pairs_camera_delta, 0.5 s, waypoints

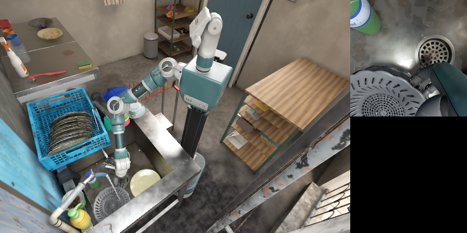R -359 447 1102, -17 99 0, -20 -3 98, 51, tips 15 16 124, 21 81 125, 4 84 125, -13 85 122, -29 60 109. Base. Camera 1251, 9 -66 -75

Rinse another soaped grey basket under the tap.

position x=-1 y=+4 z=+3 rotation rx=+0.2 ry=+1.2 rz=+1.7 grip=-13 thumb thumb_x=+0 thumb_y=+8 thumb_z=+0 index index_x=+0 index_y=-2 index_z=+0 middle middle_x=+0 middle_y=-10 middle_z=+0 ring ring_x=+0 ring_y=-10 ring_z=+0 little little_x=+1 little_y=+0 little_z=+0 | base forward=+0 left=+0 turn_left=+0.0
